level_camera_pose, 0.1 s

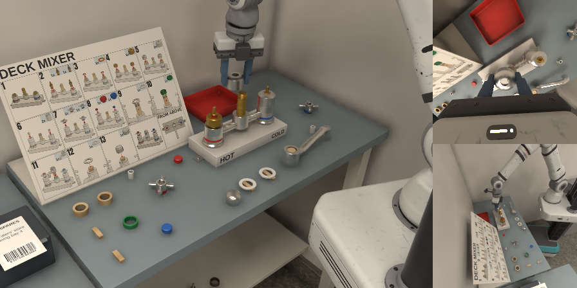R 70 551 1090, -2 100 10, 97 0 23, 45. Camera 725, 2 57 82, 100 -4 0
R517638523498600510597500523045

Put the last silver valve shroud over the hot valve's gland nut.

R510638511497600509596500528041
